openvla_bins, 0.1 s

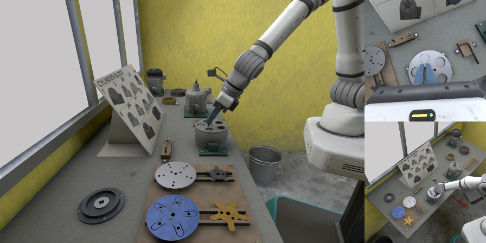R 99 -6 684, -46 73 50, 32 -39 86, 5. Base. Camera 369, -1 -92 -40

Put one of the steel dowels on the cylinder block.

128 130 129 128 128 128 0 128 128 128
